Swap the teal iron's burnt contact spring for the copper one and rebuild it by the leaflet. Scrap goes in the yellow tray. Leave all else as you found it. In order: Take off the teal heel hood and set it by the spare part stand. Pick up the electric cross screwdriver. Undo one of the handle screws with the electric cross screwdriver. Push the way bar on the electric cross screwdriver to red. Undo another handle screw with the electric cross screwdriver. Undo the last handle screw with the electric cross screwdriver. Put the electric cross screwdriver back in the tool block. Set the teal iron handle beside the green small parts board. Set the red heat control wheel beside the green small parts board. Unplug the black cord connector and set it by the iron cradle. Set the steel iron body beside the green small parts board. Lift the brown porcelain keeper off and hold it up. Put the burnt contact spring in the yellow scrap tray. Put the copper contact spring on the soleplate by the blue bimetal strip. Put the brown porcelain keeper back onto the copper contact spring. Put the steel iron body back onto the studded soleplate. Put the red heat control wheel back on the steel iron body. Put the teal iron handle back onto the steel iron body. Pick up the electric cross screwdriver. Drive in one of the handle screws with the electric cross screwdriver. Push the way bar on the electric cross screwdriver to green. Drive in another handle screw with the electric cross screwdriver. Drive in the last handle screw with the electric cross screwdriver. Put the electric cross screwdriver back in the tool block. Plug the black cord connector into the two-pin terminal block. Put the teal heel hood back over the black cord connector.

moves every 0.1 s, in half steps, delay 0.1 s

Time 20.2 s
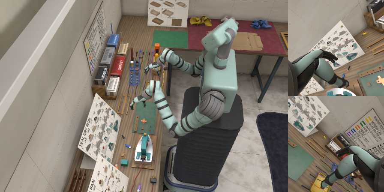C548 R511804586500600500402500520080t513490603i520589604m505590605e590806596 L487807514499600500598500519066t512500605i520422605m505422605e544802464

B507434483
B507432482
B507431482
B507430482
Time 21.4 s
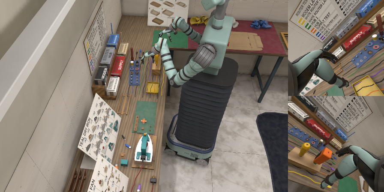C548 R541804691500600500407500536080t513490603i520589604m505590605e619806688 L504807624499600500600501502066t512500605i520422605m505422605e552802565

B506441485
B505444486
B505448486
B505453487
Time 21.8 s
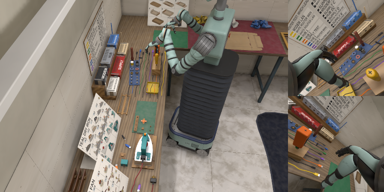C548 R550804716500600500408500539080t513490603i520589604m505590605e628806706 L511807650499600500600501498066t512500605i520422605m505422605e556802586

B505457489
B505462491
B504468492
B503473493
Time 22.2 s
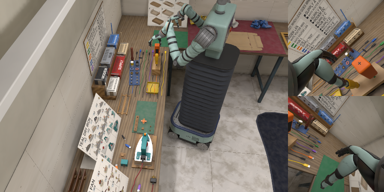C548 R560804737500600500410500543080t513490603i520589604m505590605e638806728 L518807673499600500600501495066t512500605i520422605m505422605e561802610

B502478494
B502484495
B501490497
hold
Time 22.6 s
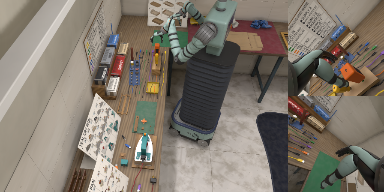C548 R564804745499600500410500544080t513490603i520589604m505590605e641806734 L521807682499600500600501493066t512500605i520422605m505422605e563802617

hold
hold
L503522501
L506546508
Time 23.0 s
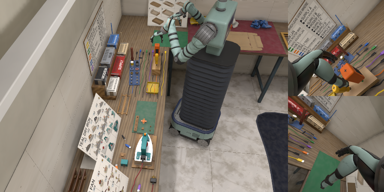C548 R563804745500600500410500544080t513490603i520589604m505590605e642806735 L521809682499600500600501493066t512500605i520422605m505422605e563802618

L505552506499502498500
L503548501
L501542497e487498475
L500536496e487498480
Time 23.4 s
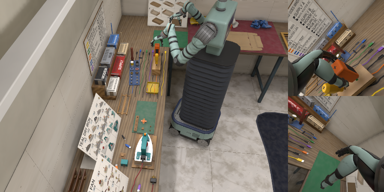C548 R564804745500600500410500544080t513490603i520589604m505590605e642806735 L522820683500600500600500493066t512500605i520422605m505422605e562803614

L500526496e493500486
L501518497e495500491
L502508499
hold
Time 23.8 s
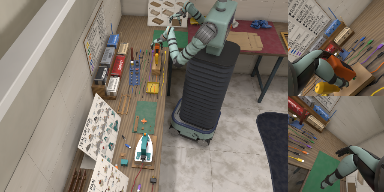C548 R563804745500600500410500544080t513490603i520589604m505590605e642806735 L522826683500600500600500492066t512500605i520422605m505422605e560802610

hold
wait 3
L503496501
hold
hold
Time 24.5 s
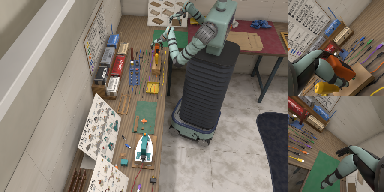C548 R563804745500600500410500544080t513490603i520589604m505590605e642806735 L522826683500600500600500492066t512500605i520422605m505422605e560803610

L501498497
hold
Lt500499500i500503500m500503500
Lt500496500i500505500m500505500
Li500505500m500505500
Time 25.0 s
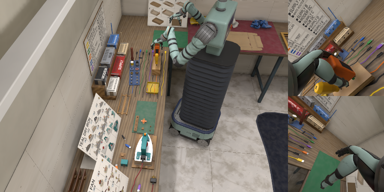C548 R563804745500600500410500544080t513490603i520589604m505590605e642806735 L522826683500600500600500492063t513499605i520424605m505424605e560803610

Lt500497500i500505500m500505500
Lt500497500i500505500m500505500
Lt500497500i500505500m500505500
Lt500497500i500505500m500505500
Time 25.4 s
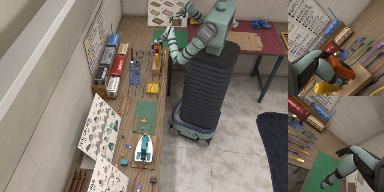C548 R563804745500600500410500544080t513490603i520589604m505590605e642806735 L522826683500600500600500492052t513495605i520431605m505430605e560803610

Lt500496500i500505500m500505500
Li500505500m500505500
Lt500496500i500505500m500505500
Lt500496500i500505500m500505500
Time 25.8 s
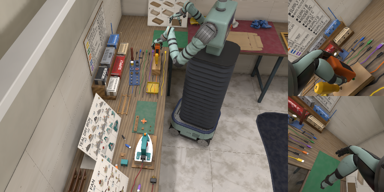C548 R563804745500600500410500544080t513490603i520589604m505590605e642806735 L522826683500600500600500492043t513491605i520436605m505436605e560803610

Lt500496500i500499500m500501500
Lt500499500i500501500m500501500
Lt501490499i500506499m500505498
Lt501481497i499511498m500510497
Lt502474494i499513497m500513496
L502496499
L502490499t502473494i498514497m499514496
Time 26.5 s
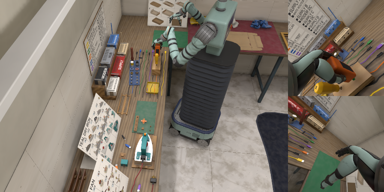C548 R563804745500600500410500544080t513490603i520589604m505590605e642806735 L522826683500600500600500492037t513488605i520439605m506439605e560803610

L501480497
L501464497
L504448498
L504426498e509498531
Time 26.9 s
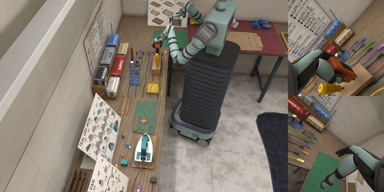C548 R563804745500600500410500544080t513490603i520589604m505590605e642806735 L522819683500600500600500492037t513488605i519439605m505439605e562803613

L499414498
L482418500
L465430502
L456456502
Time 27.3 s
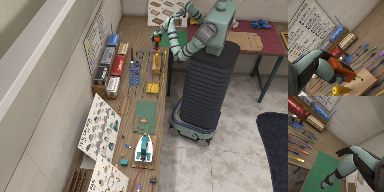C548 R564804745500600500410500544080t513490603i520589604m505590605e642806735 L519804683501600500600499492037t513488605i519439605m505439605e563801621

L454480503501498502500e460476501
L470492500
hold
hold
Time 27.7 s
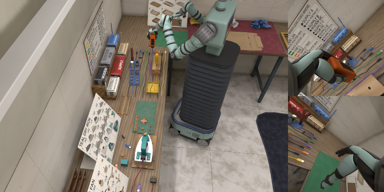C548 R563804745500600500410500544080t513490603i520589604m505590605e642806735 L511801684500600500600500493037t513488605i519439605m505439605e556797623

Lt501473493
hold
hold
hold
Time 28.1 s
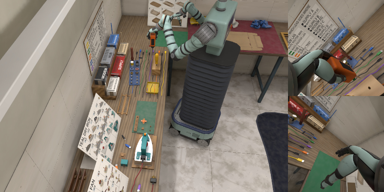C548 R564804745500600500410500544080t513490603i520589604m505590605e642806735 L512801684500600500600500493036t513488605i519439605m505439605e556797623

B499505501
B499511503
B498517505
B497523506
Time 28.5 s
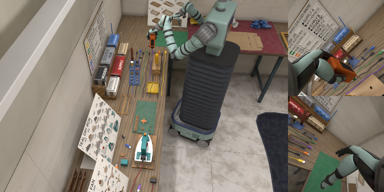C548 R562804743500600500410500543080t513490603i520589604m505590605e641806733 L510800681500600500600500494036t513488605i519439605m505439605e556797620

B496529507
B496534509
B495539511
B494544512
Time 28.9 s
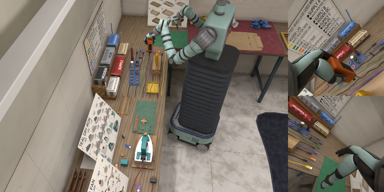C548 R555804727500600500409500541080t513490603i520589604m505590605e635806721 L505801664500600500600500496036t513488605i519439605m505439605e552797607

B493549513
B493553514
B493557515
Lt500473493 B492560516
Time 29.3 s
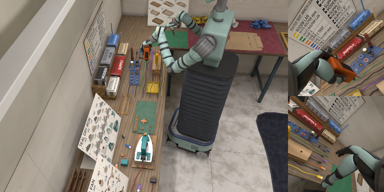C548 R544804699500600500407500537080t513490603i520589604m505590605e622806695 L497801634500600500600500501036t513488605i519439605m505439605e546797576

B491562517
B491565517
B491568518
B490570519
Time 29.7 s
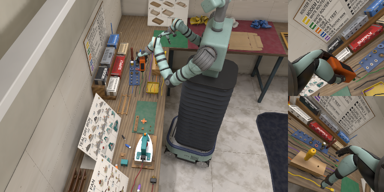C548 R534804671500600500405500532080t513490603i520589604m505590605e614806674 L490801604500600500600500506036t511488605i519439605m505439606e542797553

B490570519
B490571519
B490571519
B491571519
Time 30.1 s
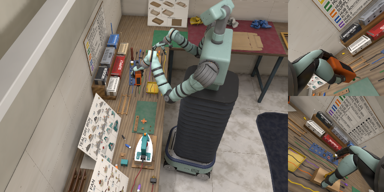C548 R522804630500600500403500526080t513490603i520589604m505590605e601806635 L482801560500600500599500512036t511488604i519439605m505439606e538797509

B491570518
B490569518
B491566518
B491564517
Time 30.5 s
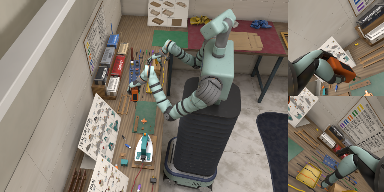C548 R513804595500600500402500520080t513490603i520589604m505590605e592806604 L478801522500600501598500518036t511488604i519439605m505439606e537797475

B491562516
B492559516
Lt503473494m500514495 B493555515
B493551514
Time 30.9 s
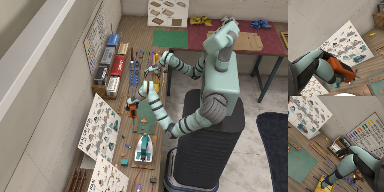C548 R508804564500600500401500516080t513490603i520589604m505590605e586806577 L477801490500600501597500523036t511488605i519439605m505439606e537797445

B494546512
B495542511
B495537510
B496531508
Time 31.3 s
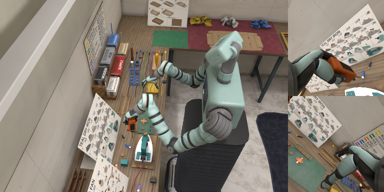C548 R505804541500600500401500512080t513490603i520589604m505590605e583806558 L476801466500600501596500526037t512488605i519439605m505439606e539797424

B497526507
B497521506
B498515504
B499508502
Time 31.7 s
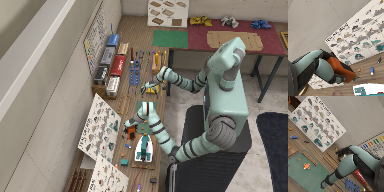C548 R504804530500600500401500510080t513490603i520589604m505590605e581806548 L476801454500600501596500528037t512488605i519439605m505439606e540797413

hold
hold
hold
hold
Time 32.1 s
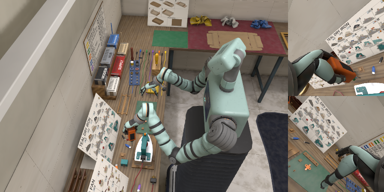C548 R504804530500600500401500510080t513490603i520589604m505590605e581806547 L476801455500600500596500528037t512488605i519439605m505439606e540797412

hold
hold
hold
hold
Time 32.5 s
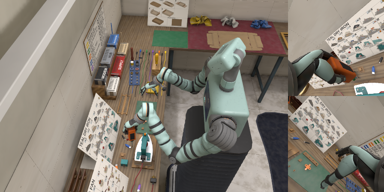C548 R504804529500600500401500510080t513490603i520589604m505590605e581806547 L476801454500600500596500528037t512488605i519439605m505439606e540797413

hold
Rt500503501i500494501m500497500 L503494501500512500500
Rt500504501i500492501m500495500 L500492500500522500500
Rt500504501m500495500 L500490500500528500500e475486452
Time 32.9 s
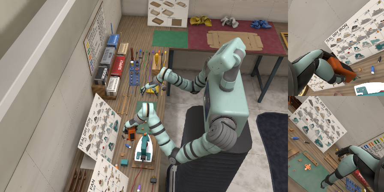C548 R504804530500600500401500510080t513492604i520583605m505587605e581806547 L476800455500600500598500520037t512488605i519439605m505439606e539796410

Rt500505501i500495500m500495500 L500490500500534500500e468478438
Rt500506500i500495500m500495500 L499492498500536500500e473478444
Ri500495500m500495500 L500490500500536500500e481482454
Rt500503500i500495500m500495500 L501490502500536500500
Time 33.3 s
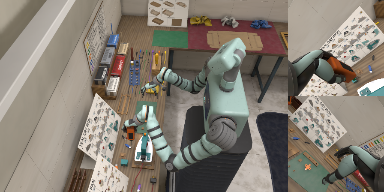C548 R504804530500600500401500510067t513499605i520577605m505581605e581806547 L476799455499600499600501493037t512488605i519439605m505439606e533792398

Rt500504500i500495500m500495500 L501490502502536499500
Rt500505500i500495500m500495500 L501490502502534499500
Ri500495500m500495500 L498490501500534500500
Rt500504500i500495500m500495500 L498490501500536500500
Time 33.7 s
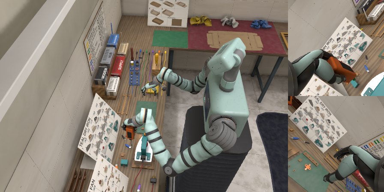C548 R504804530500600500401500510058t513503605i520571605m505575605e581806547 L475798456499600500595500470037t512488605i519439605m505439606e531790393

Rt500504500i500495500m500495500 L500490500500536500500
Rt500504500i500495500m500495500 L501490502500534500500
R501496497498500501500t500504500i500495500m500495500 L501490502500534500500
R493498486489498506500t500504500i500495500m500495500 L499490503500534500500
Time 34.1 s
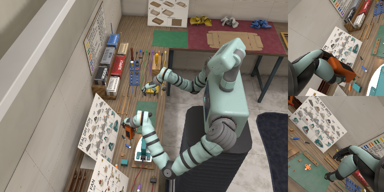C548 R504804530500600500401500510047t513507605i520565605m505569605e581806547 L475797456499600499584500445037t512488605i519439605m505439606e529787388

R485500472480498510500t500504500i500495500m500495500 L498492501500534500500
R477502460475498513500t500504500i500495500m500495500 L500492500500536500500
R473502453470496516500t500505500i500495500m500495500 L501490502500536500500
R472502451466496517500t500505500i500495500m500495500 L499490503500534500500
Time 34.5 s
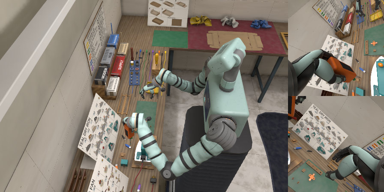C548 R498805521491598481401492509035t513513605i520558605m505562605e583807545 L474796457499600499563500422037t512488605i519439605m505439606e527783385

R472502451466496517500t500505500i500495500m500495500 L499490503500534500500
R471504452466496517500t500505500i500495500m500495500 L501490502500534500500
R471504452466496517500t500505500i500495500m500495500 L501490502500534500500t503473493i500514496
R471504452466496517500t500505500i500494500m500495500e510502493 L501490502500534500500
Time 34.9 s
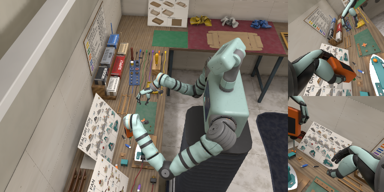C548 R491806509480588456402483509023t513518605i520552606m505556605e585809539 L474795458499600499540500408037t512488605i520439605m505439606e525780385

R472504451466496517500t500505500i500494500m500495500e509500500 L501490502500536500500
R473504453466496517500t500506500i500494500m500495500e506504486 L499490503500536500500
R471506452466498517500t500506500i500494500m500495500e499504489 L499492503500534500500
R470506450466498517500t500506500i500495500m500495500e494500501 L499490503500534500500
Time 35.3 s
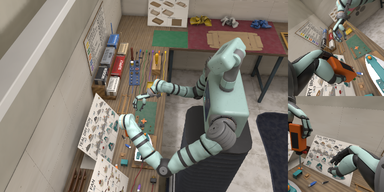C548 R484807498472571436404473512010t513525605i520545606m505550605e585809538 L473794458499600500514500401036t512488605i521440605m505439606e522777387

R471506448467496519500t499506500m500495500e489498497 L501490502500534500500
R473514435471496517500t499506500m500495500e481498494 L501490502498530501500
R476524423477498512500t500506500m500495500e472496494 L501492502498522501500
R483528428486500507500t500506500e471496492 L503494501500512500500
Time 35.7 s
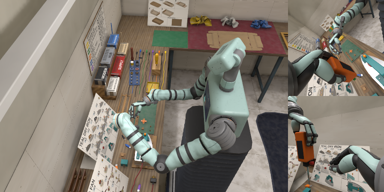C548 R478809485467554422407466515000t512531605i520541605m505544606e583809537 L473793459499600499493499400036t512488605i521440605m505439606e519774390

R493526443495500503500t501505498i500499499m500498498e477496490
R500514466t502516493i498493497m499492496e486498491
Rt502519492i498492496m499491495
Rt502514495i498495498m500494498 Lt504473494i498513497
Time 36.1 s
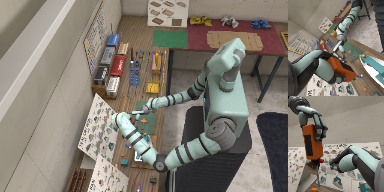C548 R475814475466550420408465517000t512536604i519539604m504540604e579809536 L473793459499600500489500401036t512488605i521440605m505439606e519773390

Rt501505499i499500500m501499500
Rt501501499i500502500m501500500
Ri501501500m500501500
Ri501501500m500500499
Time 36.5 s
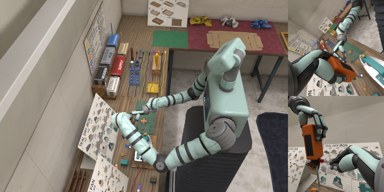C548 R475814475466550420408465517000t512534604i520539605m505541605e579809535 L473793459499600500490499401037t514488605i521439605m505440606e519774390

Rm500499500
Rm500499500
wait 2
Lt501473493
R502498499
R500498491t500503499
R500496482
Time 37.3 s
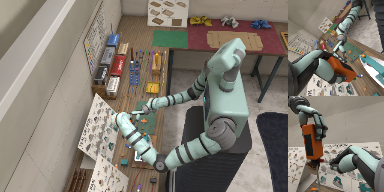C548 R475814474466550420408465517000t512534604i520539605m505541605e578809535 L473793459499600500490499401036t514488605i521439605m505440606e519774390

R498496479m500499499
R498496479
R500498482
R501498488
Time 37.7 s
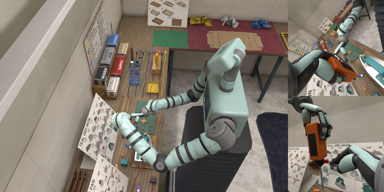C548 R474814470466550420408465517000t512534604i520539605m505541605e578809531 L473793459499600500490499401036t514488605i521439605m505440606e519774390

R501496493 L503494501
R503496492m500499500
R503496492
R502496490
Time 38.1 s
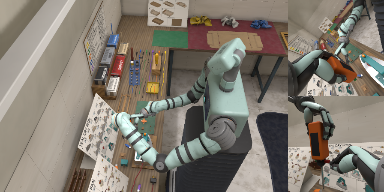C548 R474814468466550420408465517000t512534604i520539604m505541605e577809529 L473793459499600499490499401036t514489605i521440605m505440606e519773390

R502496490
R502496490
R502498490
R503496492
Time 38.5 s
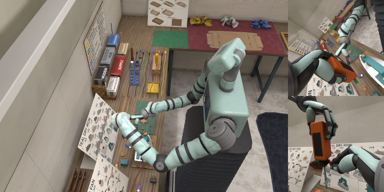C548 R474814466466550420408465517000t512534604i520539605m505541605e577809527 L473793459499600499490499401036t514489604i521440605m505440606e519773390

R503496505
R504496521 Lt500472494
R506496529
R505496531i501502500
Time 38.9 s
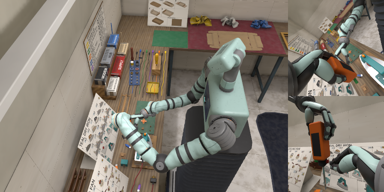C548 R474814469466550420408465517000t512534604i520539605m505541605e577809530 L473793459499600499490499401036t513489605i521440605m505440606e519773390

R505496531
R504498529
R503498519
R503496505
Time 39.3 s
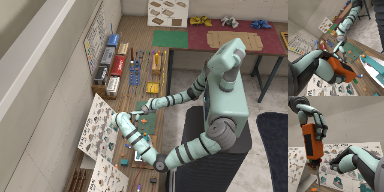C548 R475814475466550420408465517000t512534604i520539605m505541605e578808535 L473793459499600500490499401037t512489605i521440605m505440606e519773390

Lt503472493
hold
hold
hold
hold
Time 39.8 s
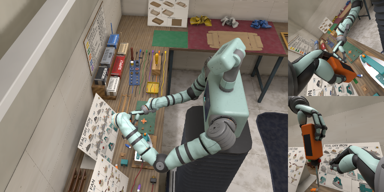C548 R475814475466550420408465517000t512534604i520539605m505541605e578808536 L473793459499600500490499401036t513489605i521440605m505440606e519773390

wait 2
Ri500501500
R505496506504500498500t500502500i501503501m500501500
R516490523512500494500t499492501i502512503m501511502
R527486543522502491500t499479501i502526502m501524501
R531484556529504487500t500474500i501531500m500526500
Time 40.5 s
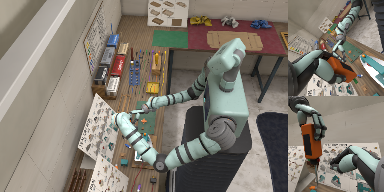C548 R477813479468556424407467515003t511530605i521545606m506547606e581809537 L473793459499600500490499401036t513489605i521440605m505440606e519773390

R534482561532504483500i500521498m499520499 L504494498500496500500
R538482564532504483500i499511498 L504496491500488500500
R537482562534504483500i499504499 L506496486500478500500
R534482561534504483500t501499500i499501500m500501500 L508496480500470500500
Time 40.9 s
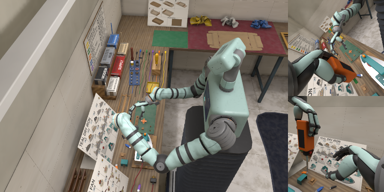C548 R485811493473576441404475511051t512508604i521571606m505571605e584808543 L473793458499600500496499400036t513489605i521440605m505440606e520775388

R534482561535504484500 L508494476500466500500
R537484562535504484500 L508494476500466500500
R537484562534504483500 L509496478500466500500
R536482560534504483500e485484528 L509496478500466500500e520516478
